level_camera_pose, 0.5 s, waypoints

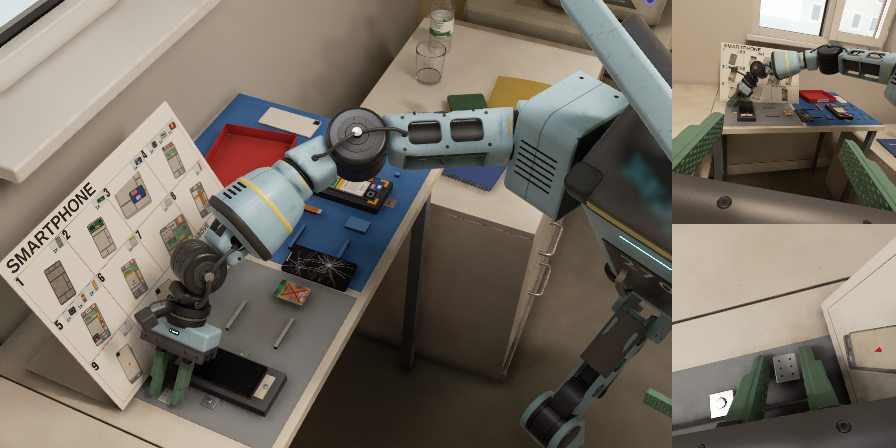R -270 1066 697, -28 80 -53, -90 -1 44, 30. L 341 829 486, -77 7 64, 64 9 76, 110. Base. Camera 1081, 0 71 71, 100 1 0
R433766424472580447410499544030 L585707371423507564564509576110 B500500500

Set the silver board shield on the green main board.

R433767424472580447410499544020
